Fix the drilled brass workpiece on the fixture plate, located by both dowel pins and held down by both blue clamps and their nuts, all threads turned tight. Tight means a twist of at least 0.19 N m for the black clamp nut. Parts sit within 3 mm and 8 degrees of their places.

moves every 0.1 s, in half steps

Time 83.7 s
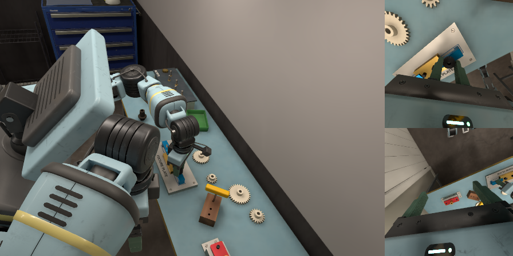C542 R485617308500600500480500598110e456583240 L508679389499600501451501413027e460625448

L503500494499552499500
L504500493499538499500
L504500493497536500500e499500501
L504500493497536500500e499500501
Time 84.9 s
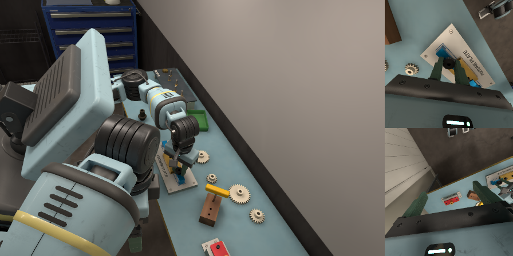C542 R485617308500600500480500598110e456582240 L509679389500600500420500559027e460629448

L502500496500608500500
L502500496500608500500
L502500496499608501500
L502500496499610501500
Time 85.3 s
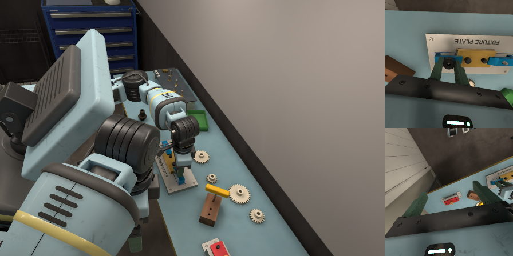C542 R485617308500600500480500598110e456582240 L509679389499600501489499599027e461630448

L502500496499608499500
L502500496499608499500e501504499
L502500496497602500510
L502500496497564500500
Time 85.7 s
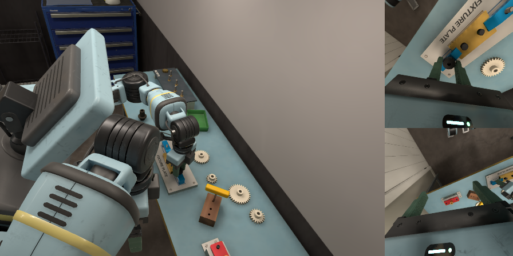C542 R485617308500600500480500598110e456582240 L509679389500600500560500580036e461631448

L502500496500522500500
hold
L499500501500492500500
L499500501500454500500
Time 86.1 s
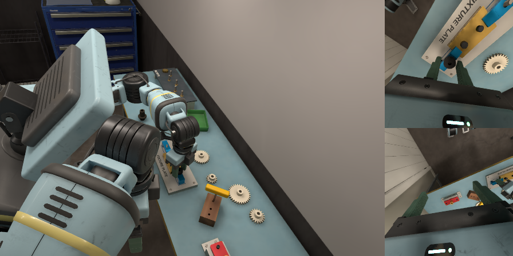C542 R485617308500600500480500598110e456582240 L509679388500600500562500579037e461632448

L500500500500412500500e497492503
L500500500500394500500
L500500500500392500500
L500500500500392500500
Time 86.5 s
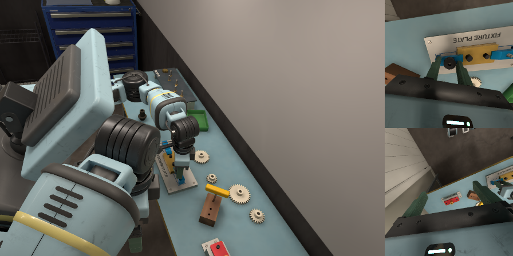C542 R485617308500600500480500598110e456582240 L509679388500600500483500599037e461630448

L500500500500392500500e499490501
L500500500500392500500
L500498500500392500500
L500498500500392500500
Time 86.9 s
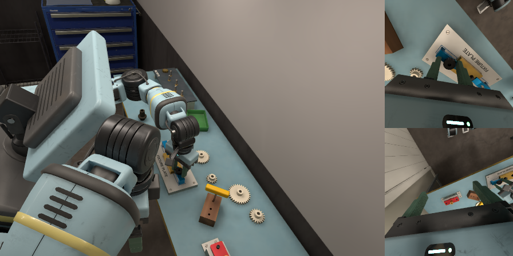C542 R485617308500600500480500598110e456583241 L509679388500600500416500554037e460629448

L500502500500394500500
L500500500500394500500e500490500
L500500500500392500500
L500500500500392500500
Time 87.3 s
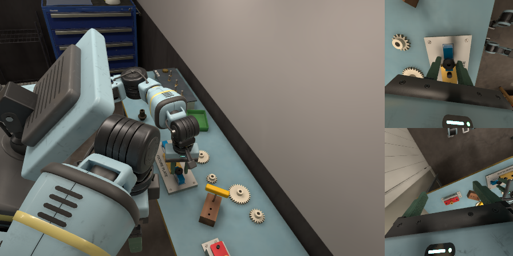C542 R485617308500600500480500598110e456582240 L509679388500600500403500476037e460627448

L500502500501392501500e497490500
L500500500500392500500
L499500499500392500500
L500500500500392500500
